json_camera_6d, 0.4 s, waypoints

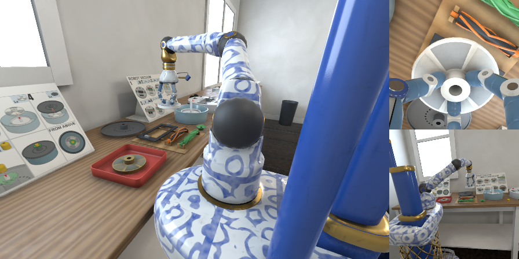R -125 -142 870, -4 94 35, -39 30 -87, 28, tips 0 -20 146, 20 12 146, -20 11 146. Base. Camera 360, 4 -93 -36
{"arm": {"position": [-0.125, -0.142, 0.870], "rotation": [0.919, 0.168, -0.358, -0.394, 0.305, -0.867], "gripper": 0.028, "thumb": [0.000, -0.020, 0.146], "index": [0.020, 0.012, 0.146], "middle": [-0.020, 0.011, 0.146]}, "base": [0.000, 0.000, 0.000]}

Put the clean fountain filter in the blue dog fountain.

{"arm": {"position": [-0.107, -0.163, 0.909], "rotation": [0.918, 0.169, -0.358, -0.394, 0.315, -0.863], "gripper": 0.014, "thumb": [0.000, -0.005, 0.139], "index": [0.000, 0.003, 0.136], "middle": [-0.001, 0.000, 0.136]}, "base": [0.000, 0.000, 0.000]}
